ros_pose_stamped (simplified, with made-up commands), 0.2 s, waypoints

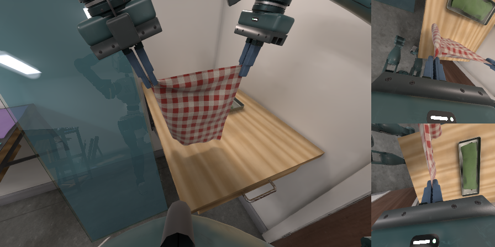R 479 -164 1101, -7 19 -98, 94 33 -1, 2. L 397 61 1118, 7 -28 -96, 34 -89 29, 4. Base. Head -2 42. Camera 113 -3 1250, 74 -3 -67, -4 -100 0
right_pose: {position: {x: 0.4792, y: -0.1642, z: 1.1008}, orientation: {x: -0.574, y: -0.813, z: -0.056, w: 0.085}}
right_gripper: {position: 0.0019}
left_pose: {position: {x: 0.3970, y: 0.0609, z: 1.1178}, orientation: {x: 0.973, y: 0.176, z: 0.012, w: 0.147}}
left_gripper: {position: 0.0036}
base: {forward: 0.0000, left: 0.0000, turn_left: 0.000}
head: {pan: -0.037, tilt: 0.731}

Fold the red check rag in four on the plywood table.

right_pose: {position: {x: 0.4791, y: -0.1643, z: 1.1008}, orientation: {x: -0.574, y: -0.813, z: -0.056, w: 0.085}}
right_gripper: {position: 0.0030}
left_pose: {position: {x: 0.3979, y: 0.0590, z: 1.1178}, orientation: {x: 0.957, y: 0.246, z: 0.002, w: 0.155}}
left_gripper: {position: 0.0061}
